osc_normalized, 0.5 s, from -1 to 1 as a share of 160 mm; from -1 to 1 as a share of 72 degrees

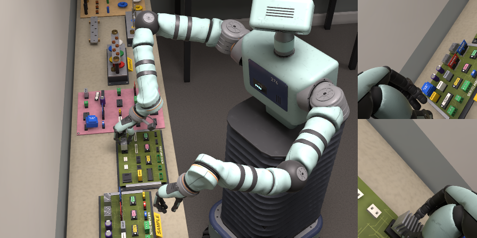R 562 -242 858, 2 -1 -100, 87 -50 2, 8, tips 13 25 104, 13 54 105, 6 37 53. L 681 200 1024, 0 0 -100, -71 70 0, 10, tips 13 -28 105, 18 -51 105, 4 -51 106. Base. Camera 1195 930 2160, -44 -59 -67, -80 60 0

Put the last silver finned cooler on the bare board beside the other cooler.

[-0.004, -0.002, -0.064, 0.005, 0.007, 0.000, 1.00, 0.000, 0.000, 0.000, 0.000, 0.000, 0.000, 0.000, 0.000, 0.000, 0.000, 0.000, 0.000, 0.000, 0.000, 0.000, 0.75, 0.000, 0.000, 0.000, 0.000, 0.000, 0.000, 0.000, 0.000, 0.000, 0.000, 0.000, 0.000]
